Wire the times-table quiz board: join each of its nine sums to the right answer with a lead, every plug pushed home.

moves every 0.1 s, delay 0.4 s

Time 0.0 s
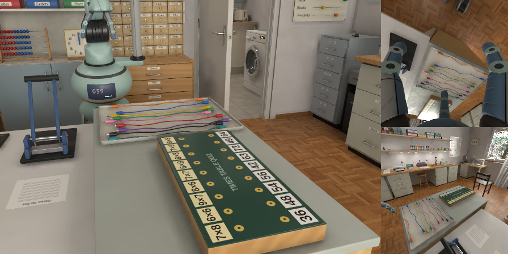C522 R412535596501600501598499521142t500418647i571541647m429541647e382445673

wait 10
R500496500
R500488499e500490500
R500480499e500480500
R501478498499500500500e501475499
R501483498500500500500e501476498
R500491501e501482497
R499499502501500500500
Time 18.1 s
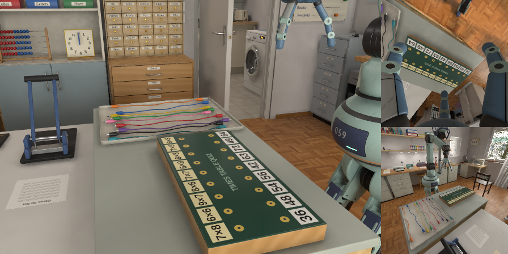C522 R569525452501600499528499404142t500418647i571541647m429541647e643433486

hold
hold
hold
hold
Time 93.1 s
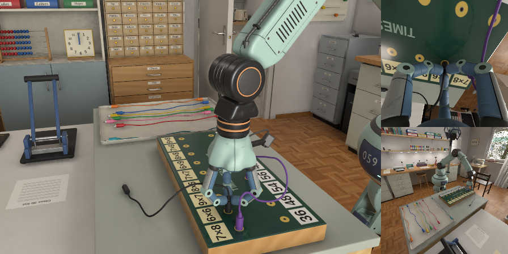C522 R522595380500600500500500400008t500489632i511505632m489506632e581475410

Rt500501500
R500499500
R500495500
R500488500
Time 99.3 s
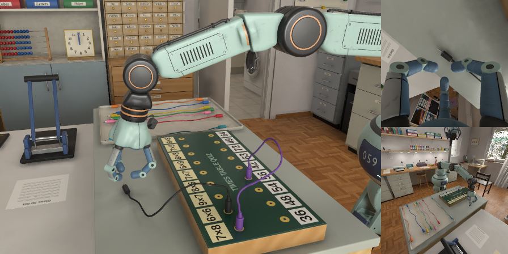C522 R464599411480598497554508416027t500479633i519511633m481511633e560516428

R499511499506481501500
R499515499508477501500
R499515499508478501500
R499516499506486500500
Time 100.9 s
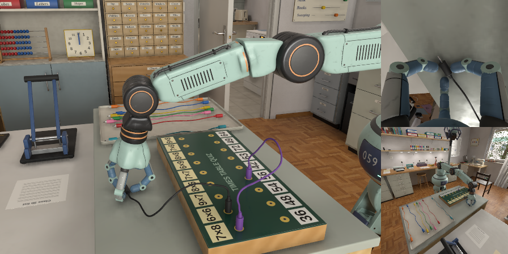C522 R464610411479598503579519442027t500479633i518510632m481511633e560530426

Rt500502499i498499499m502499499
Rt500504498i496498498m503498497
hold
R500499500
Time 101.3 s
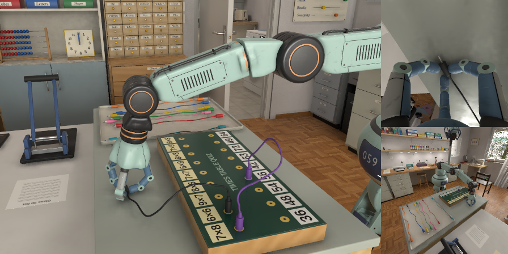C522 R464610411479598503579519442017t500483633i514508633m486508633e560530426

R500497500t500502499m503500498
R500493500i496498498
R500489500
R500481500500500499500
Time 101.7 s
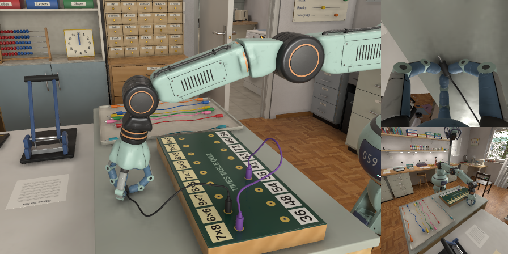C522 R464610411479598503579519442015t500484632i514508632m488506632e560530426

R500474500499501499500
R501466500498506498500
R504462501496514497500
R507464501493529497500
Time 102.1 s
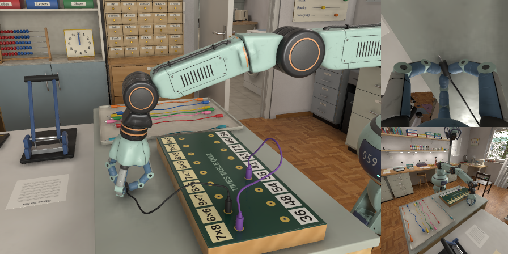C522 R463608411479598503579519442014t500484632i514508632m488506632e560526426

R511468501492542495500m502501499
R516478502493548493500
R522487503494550491500
R528495504496551490500
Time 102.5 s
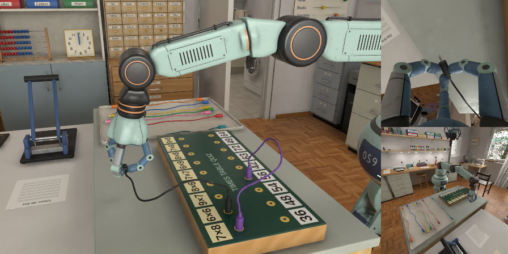C522 R464594411482598502573515434014t500484632i514508632m488506632e560520426

R530503504498549490500
R527511503499541494500
R521519502500531498500
R512530501500517501500t500501499i495498497
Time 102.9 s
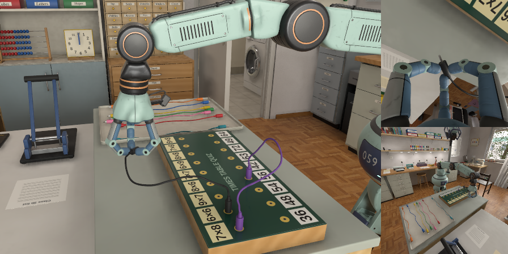C522 R471584412493600500515502401015t500484632i514508632m488506632e561512427

R504539500
R500537500500501501500
R499530500500500501500
R500517500
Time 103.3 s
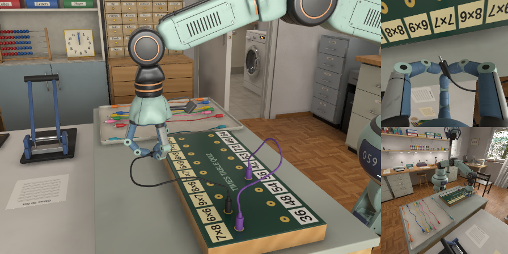C522 R483588413502600500454501411015t500484632i514508632m488506632e563500428

hold
hold
hold
hold
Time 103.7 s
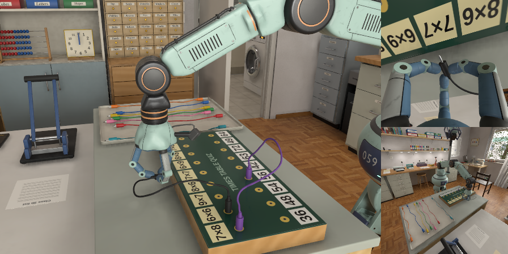C522 R483603413501600500450500414015t500484632i514508632m488506632e562505427

R502500500t500502499i494497496m504501499
R505500501500500501500t500504498i492496495m506500498
R506500501i491496495m506499497
R505499501500500500500m506499497
R504498501
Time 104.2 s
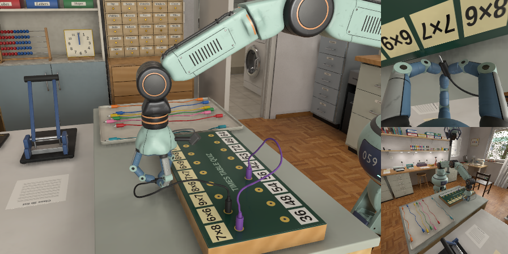C522 R484604413501600500450500413015t500484632i514508632m488507632e562506427

R504496501t500502498
R504494501i492495494
R504494501
R504494501
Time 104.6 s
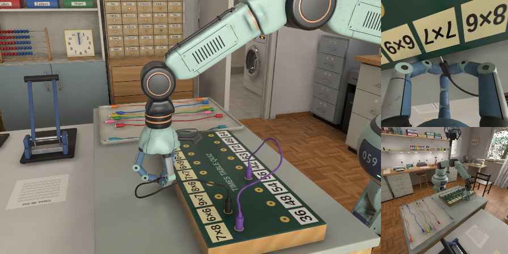C522 R485604414500600500450500413013t500486632i513509632m488507632e563503428

R505495501
R506495502500500499500i492493494m506500498
R507495502m506499497
R508496502m506500498
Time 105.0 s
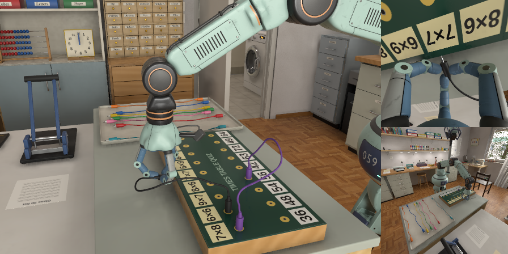C522 R486602414500600500450500413014t500485632i513510632m488507632e563500428

R508498502i494493496m507495495
R505499502i495496497
Ri498499499m503497497
hold
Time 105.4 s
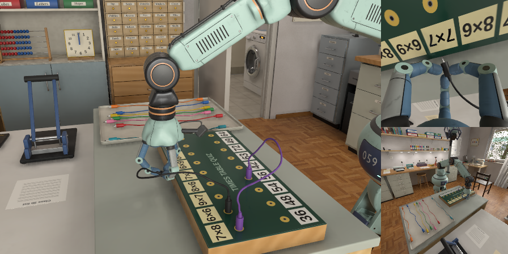C522 R488599414500600500450500413014t500487630i513510632m487508633e564497428

hold
Rt500504498i496498499m504498498
hold
R499500500i497498499m503498499
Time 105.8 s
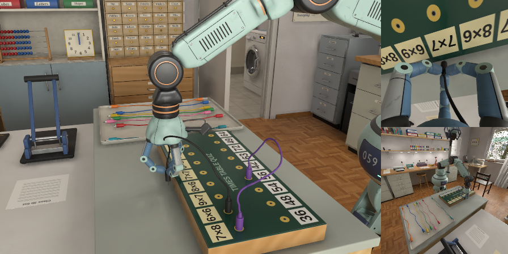C522 R489599415500600500450500413009t500486631i510505630m490506631e565495428

R490499498500498500500i496497498m504497498
R480497495500495500500t500504498i496497497
R474489493500491500500i495497496
R474477493500488500500t500505497i495496496m505496497
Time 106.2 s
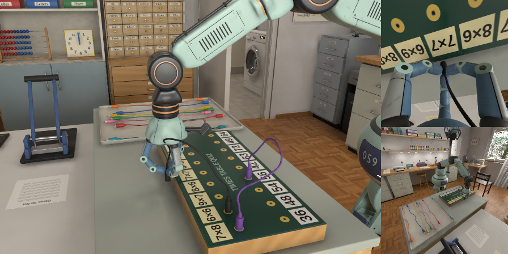C522 R489599415500600500450500413009t500487631i510506631m490506631e565495428

R484463496500487501500i494496495m505496496
R495451499500487501500t500506497i492495495m509495494
R502444499500487502500
R506447498500488502500
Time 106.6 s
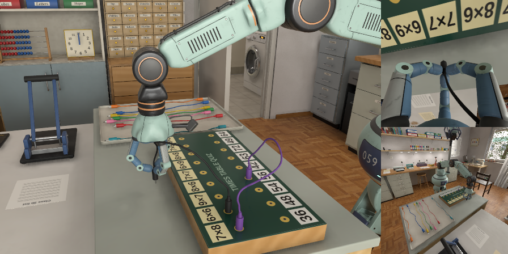C522 R482597413501600500457500410008t500487631i510506632m490506632e562504427

R520454494
R537463490501500498500
R552472487501506497500
R560482485500509498500
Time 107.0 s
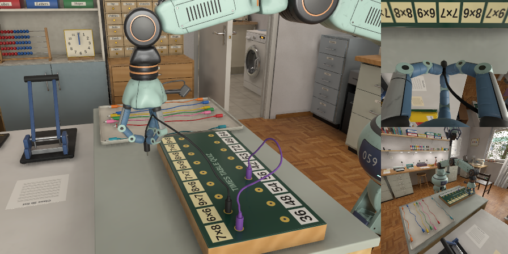C522 R479574411498600500478499402008t500487632i510506632m490506632e563500427

R564489490500511499500
R566493497500511500500
R566496504500511499500
R564499507499511499500
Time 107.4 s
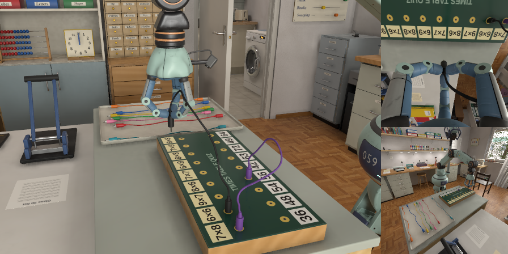C522 R496559407500600500476500403008t500487632i510506632m490506632e575475426

R557501501499512499500
R548501490500514499500
R534501478500521499500
R522501468500529499500
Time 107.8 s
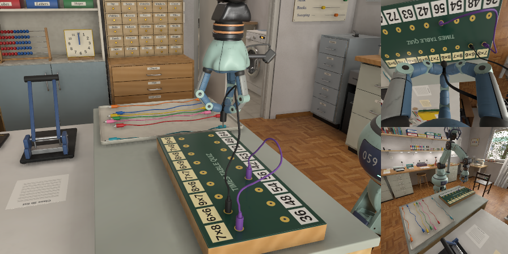C522 R524556407499600500460500408008t500487632i510506632m490506632e596453428

R511501459499533499500
R505501452499533500500
R503504452499533500500
R502510457499531500500
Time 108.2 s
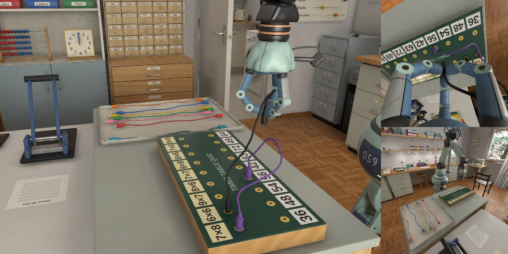C522 R543556401499600500437500423008t500487632i510506632m490506632e610444429

R501525470499521500500
R500540483
R499548492
R499549497
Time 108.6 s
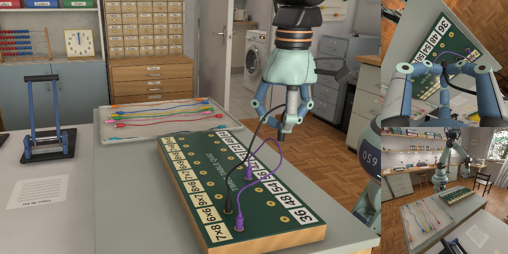C522 R546558381500600500407500462008t500487632i510506632m490506632e609447421

R500541500
R501529501
R501516501
hold
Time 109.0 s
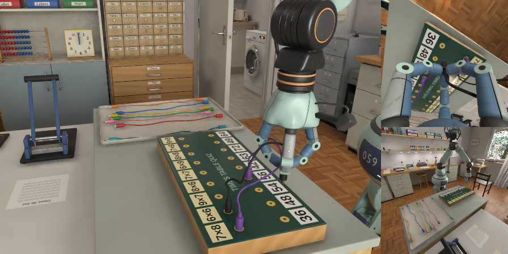C522 R546576374500600500403500474008t500487632i510506632m490506632e601454413

R500500500500500500500
hold
hold
R504502498
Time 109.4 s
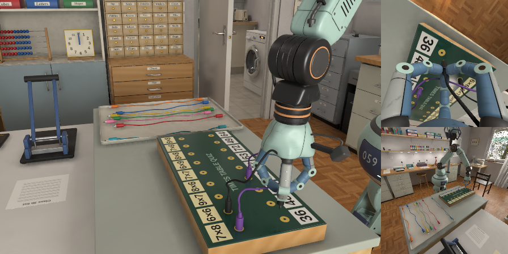C522 R546586374500600500403500474008t500487632i510506632m490506632e596460409

R508505496
R507507497
R504507499500500499500
R501505500
R500502500
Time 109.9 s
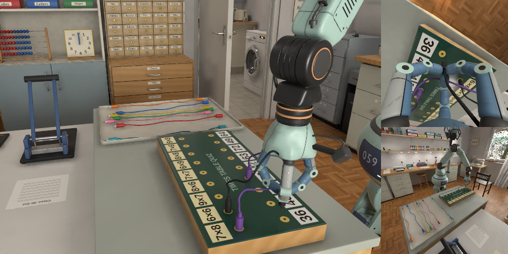C522 R547587374500600500403500474008t500487632i510506632m490506632e596460409

hold
hold
R500502500
R500504501
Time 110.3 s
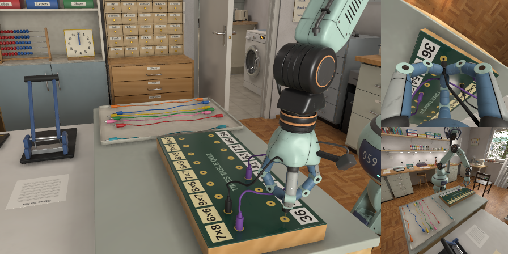C522 R549590373501600500403501474008t500487632i510506632m490506632e595461408

R500504501
R500504501
R500504500
R500504500
R501503499
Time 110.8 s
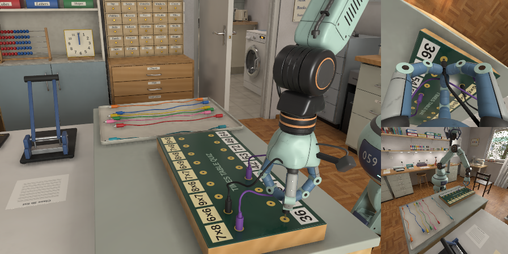C522 R549591373501600500403501474008t500487632i510506632m490506632e595461408

R502502499
R502501500
hold
hold
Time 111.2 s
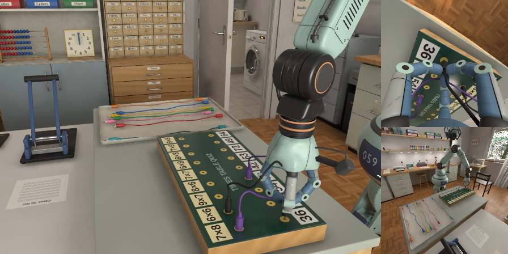C522 R549592373500600500403500474008t500487632i510506632m490506632e594462407

R500503500t500509495i489494492m512493492
R500506500t500515490i482490484m519489484
R500507499t500519485i477487477m523486477
R500507499
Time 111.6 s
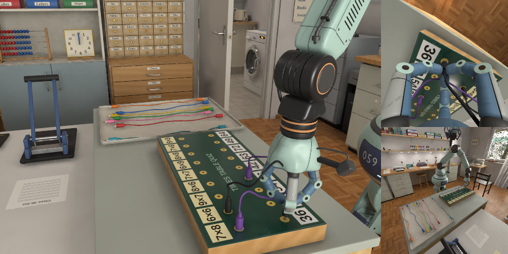C522 R549592373500600500403500474008t500487632i510505632m490506632e594462407

R500509500i477487478
R500511500t500518486i478487479m523486478
R501511499
R501511499
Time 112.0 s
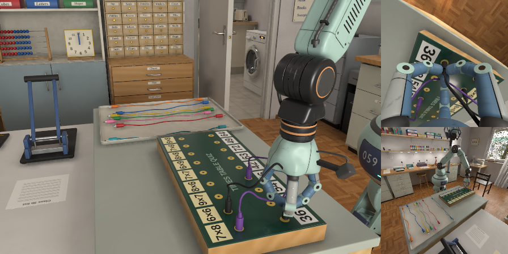C522 R550594373500600500403501474008t500488633i510506632m490506632e594463407

R501512499i476487477m524486477
R501511499
R501508499
R501504499
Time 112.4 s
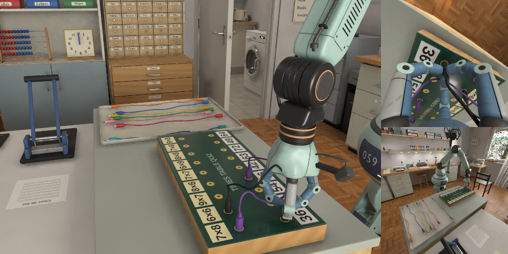C522 R549595374500600500403500474008t500488632i510506632m489507632e593464406

R501501499
R501499499
R501499499
R501499499i477487478m523486478
Rt500516487i479488480m522487479
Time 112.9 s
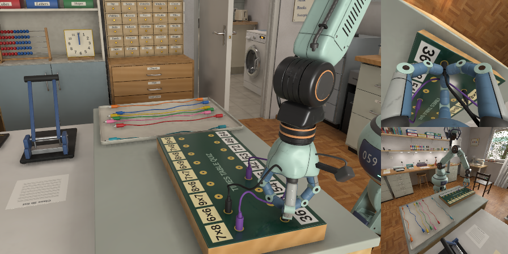C522 R549595374500600500403500474008t500488632i510506632m489507632e593464406

Rt500515489i480488482m521487482
Rt500514489i481489483m520488483
Rt500509492i487492488m514491488
Rt500498497i499499495m502498495
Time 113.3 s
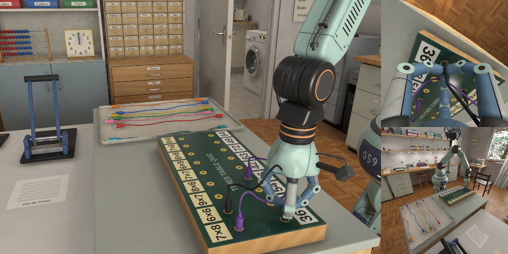C522 R549595373501600500403501474008t500488633i510506633m490507633e593464406

Rt500491499i507504499m493504499
Rt500490500i509506500m491505500
Rt500491502i510506502m490505501
Rt500497501i505503501m495503501
Rm499501500
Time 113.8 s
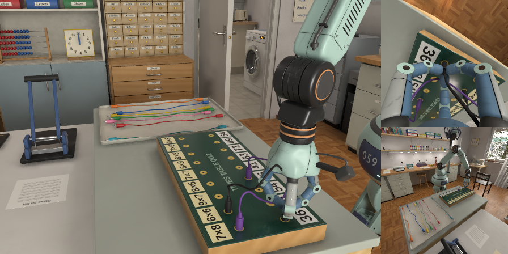C522 R549595373501600500403501474008t500487631i510506632m489506632e593464406

Rm501500500
R500499500
R500498500
R500492500
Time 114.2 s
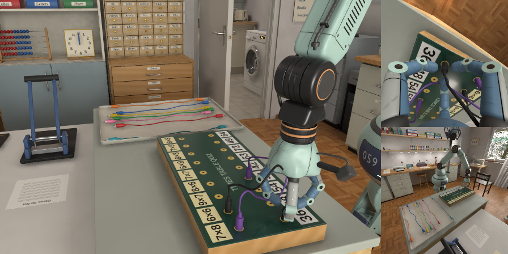C522 R550595373501600500403501474028t500478633i519511632m481511632e593464406

R500484500
R500473501
R500463501500499500500
R501455503500496500500
R500454509500491500500
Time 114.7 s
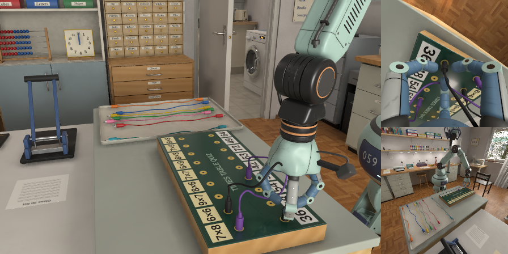C522 R550593373500600500403500474028t500479633i519511632m481511632e594463407

R497459526500484500500
R495467545501479500500
R494482560501478500500
R493495567501479499500
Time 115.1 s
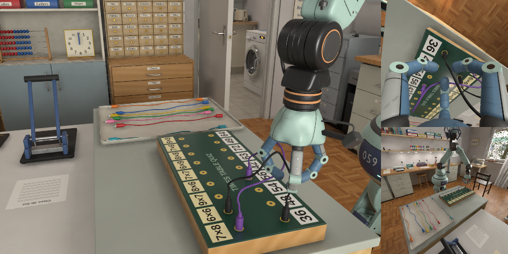C522 R550577374500600500404500471028t500479633i519511632m481511632e601455412

R493501570501479499500
R493501570501479500500
R493501570501480500500
R492501571501480500500
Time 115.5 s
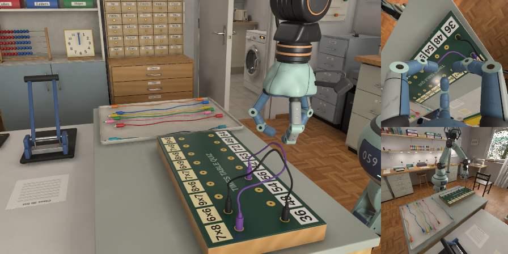C522 R547563391500600499416499446028t500479633i519511632m481511632e608446424

R492501571501479500500
R492502571502479500500
R492501571502479500500
R492501571501479500500
